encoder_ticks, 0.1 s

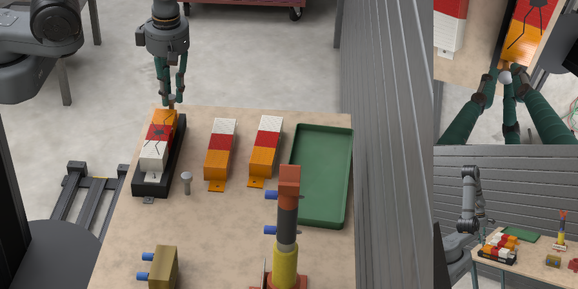R joints 6 -26 19 141 -6 23 -138, 439 60 101, -1 0 -100, -48 -88 1, 24. Torso joints 727. Base. Camera 771 -1343 1084, -12 78 -62, 99 14 -2
2121,1757,2265,3655,1981,2314,477,24,727,0,0,2048

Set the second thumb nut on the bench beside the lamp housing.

2118,1761,2257,3654,1979,2324,489,14,727,0,0,2048
